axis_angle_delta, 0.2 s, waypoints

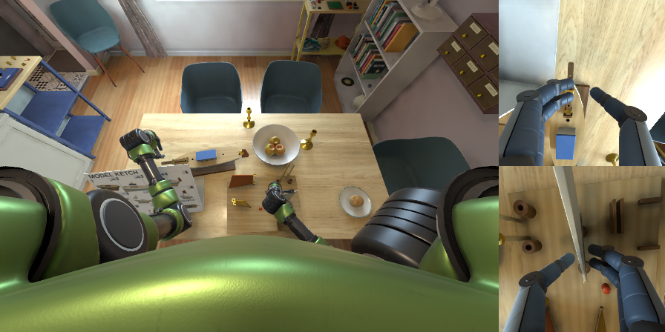R 302 -153 852, 1 -26 -97, -100 -4 0, 19, tips 0 -19 146, 12 17 147, -12 18 147. L 515 469 962, 1 6 -100, 98 19 2, 24, tips 0 21 145, 12 -20 146, -12 -19 146. Base. Head 0 66. Camera 92 1 1732, 41 0 -91, 0 -100 0

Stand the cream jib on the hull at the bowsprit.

right position: 0.0 0.0 -0.1; gripper: 1.0; thumb: 0.0 0.5 0.0; index: 0.0 -0.5 0.0; middle: 0.0 -0.5 0.0
left position: 0.0 0.0 0.0; gripper: 2.3; thumb: 0.0 0.0 0.0; index: 0.0 0.0 0.0; middle: 0.0 0.0 0.0
base: 0.0 0.0 0.0
